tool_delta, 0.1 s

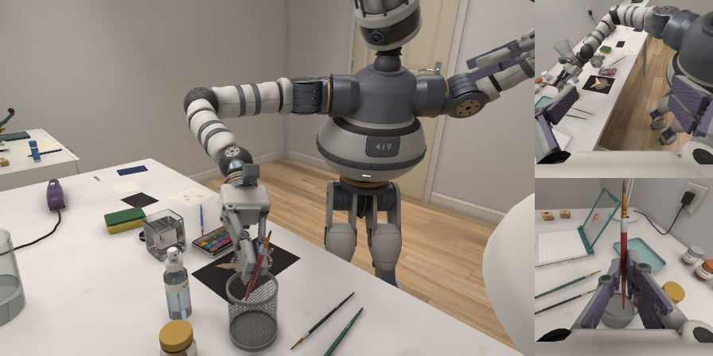R -20 302 415, 19 37 -91, -96 -14 -26, 7. L 384 40 650, -83 44 34, 44 14 89, 120. Camera 445, 0 37 93, 100 1 0

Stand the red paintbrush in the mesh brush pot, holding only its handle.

R472494513500496496493 L500500500
